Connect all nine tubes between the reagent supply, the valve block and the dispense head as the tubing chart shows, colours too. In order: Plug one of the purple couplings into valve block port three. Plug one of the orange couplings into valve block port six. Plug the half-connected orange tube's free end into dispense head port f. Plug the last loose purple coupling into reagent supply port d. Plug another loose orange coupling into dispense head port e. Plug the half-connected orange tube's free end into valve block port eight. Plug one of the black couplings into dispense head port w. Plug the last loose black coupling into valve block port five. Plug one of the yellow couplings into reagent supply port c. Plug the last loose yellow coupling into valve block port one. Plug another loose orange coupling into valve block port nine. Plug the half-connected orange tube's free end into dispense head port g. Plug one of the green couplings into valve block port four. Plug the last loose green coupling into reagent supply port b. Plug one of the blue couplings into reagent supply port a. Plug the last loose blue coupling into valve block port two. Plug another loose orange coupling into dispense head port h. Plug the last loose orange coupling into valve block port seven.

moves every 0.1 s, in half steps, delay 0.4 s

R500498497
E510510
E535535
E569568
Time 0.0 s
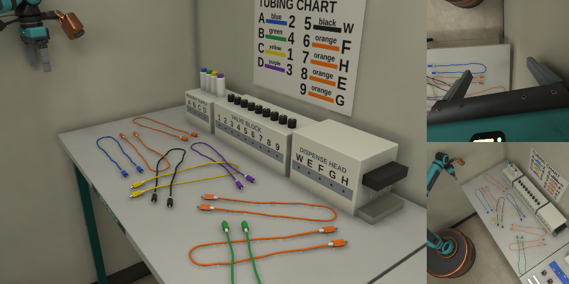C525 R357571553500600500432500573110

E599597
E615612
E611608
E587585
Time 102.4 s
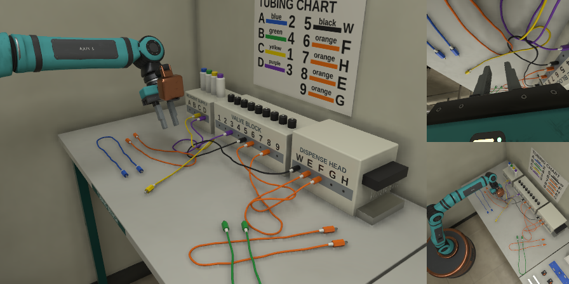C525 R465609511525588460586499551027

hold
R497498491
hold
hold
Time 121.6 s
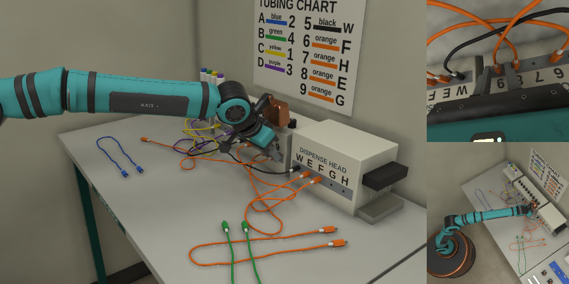C525 R539622483550580533445500584027

R382462538497466505500
R371480564495456506500
R364492578495448506500
R360496583495444506500
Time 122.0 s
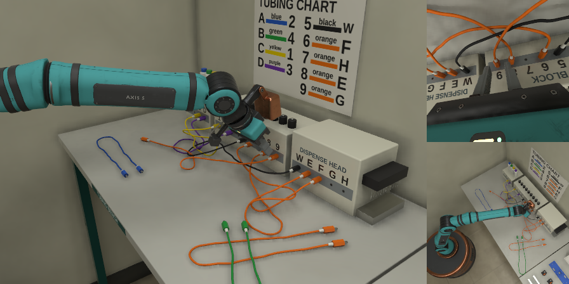C525 R530613479549580534443500582027

R359496583494444505500
R358496585494444505500
R357496585493444504500
R358498586493444504500
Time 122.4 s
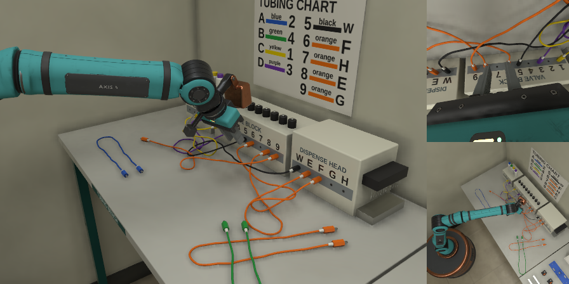C525 R510609488539582542427500568027

R356498585494444505500
R358500585493444505500
R357498585493444504500
R359498584494446503500
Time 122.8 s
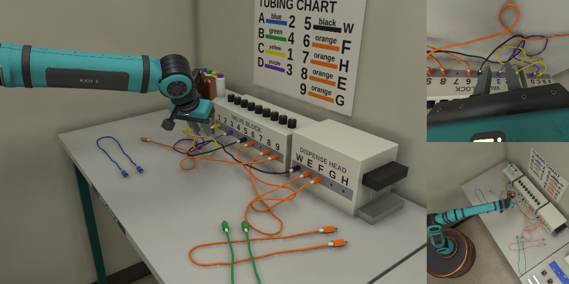C525 R487609501523585548409501541027

R364496579494454501500
R370498574496466500500
R390498564498478502500
R413498551500488502500
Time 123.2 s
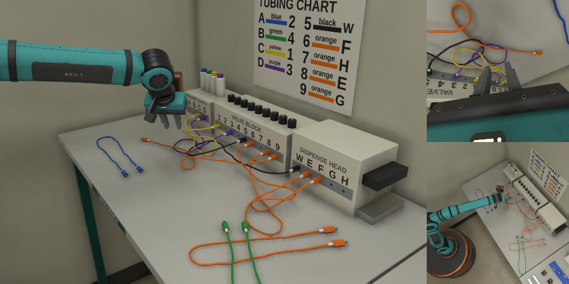C525 R464609516506587549401501511027

R444498534
R467498520
hold
hold
